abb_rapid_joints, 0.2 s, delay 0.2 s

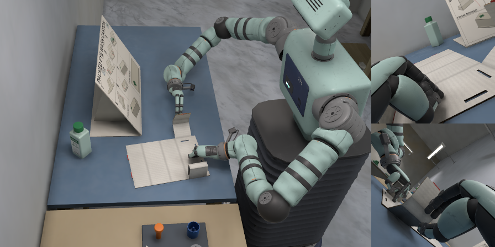R joints 39 63 -60 86 -18 63 39, 448 -172 46, 12 78 -62, 9 61 78, 16, tips 13 24 104, 18 52 105, 4 54 105. L joints 56 40 -87 121 137 89 -83, 429 14 11, 35 -44 -83, -93 -10 -34, 0, tips 18 -37 68, 15 -39 104, 5 -37 63. Torso joints 228. Base. Camera 729 948 1147, -19 -68 -71, -98 20 7
T_ROB_R: MoveAbsJ [39.5,63.2,-60.1,86.4,-18.4,63.0,38.8], vmax, fine, tool0;
T_ROB_R: g_MoveTo 16.3;
T_ROB_R: Set_thumb [13.1,24.3,104.1];
T_ROB_R: Set_index [17.6,52.3,104.7];
T_ROB_R: Set_middle [3.9,54.2,104.8];
T_ROB_L: MoveAbsJ [55.5,40.0,-87.2,120.9,136.5,89.4,-83.1], vmax, fine, tool0;
T_ROB_L: g_MoveTo 0.0;
T_ROB_L: Set_thumb [18.0,-36.9,67.6];
T_ROB_L: Set_index [14.7,-38.8,104.0];
T_ROB_L: Set_middle [5.3,-36.6,62.7];
Set_torso [228.3];
Set_base [0.0,0.0,0.0];

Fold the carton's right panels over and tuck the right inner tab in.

T_ROB_R: MoveAbsJ [39.7,62.0,-60.7,84.2,-19.5,65.0,38.0], vmax, fine, tool0;
T_ROB_R: g_MoveTo 18.7;
T_ROB_R: Set_thumb [13.1,23.7,104.4];
T_ROB_R: Set_index [17.6,55.4,105.1];
T_ROB_R: Set_middle [2.9,54.9,105.2];
T_ROB_L: MoveAbsJ [55.3,39.7,-87.3,120.2,136.7,89.0,-82.8], vmax, fine, tool0;
T_ROB_L: Set_thumb [18.1,-36.9,68.0];
T_ROB_L: Set_index [13.7,-40.8,104.0];
T_ROB_L: Set_middle [5.4,-36.3,62.8];
Set_base [-0.1,0.0,0.0];
